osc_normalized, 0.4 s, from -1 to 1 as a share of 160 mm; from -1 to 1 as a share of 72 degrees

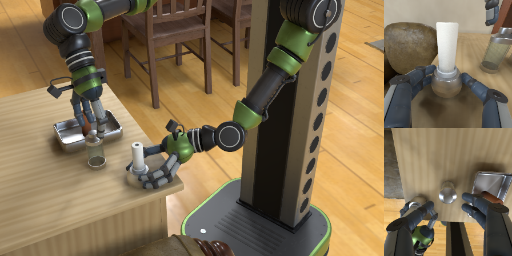R 582 -120 116, 0 0 -100, -23 -97 0, 52, tips 0 -35 145, 12 34 147, -12 33 146. L 558 -1 20, 94 -24 -23, -27 -96 -7, 47, tips 0 32 145, 12 -30 146, -12 -35 145. Base. Camera 1147 661 751, -63 -53 -57, -64 77 -1

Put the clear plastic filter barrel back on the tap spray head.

[0.000, -0.006, -0.146, 0.000, 0.000, 0.000, 0.33, 0.000, 0.029, 0.000, 0.000, -0.029, 0.000, 0.000, -0.026, 0.000, 0.000, 0.000, 0.000, 0.000, 0.000, 0.000, 0.48, 0.000, 0.000, 0.000, 0.000, 0.000, 0.000, 0.000, 0.000, 0.000, 0.000, 0.000, 0.000]
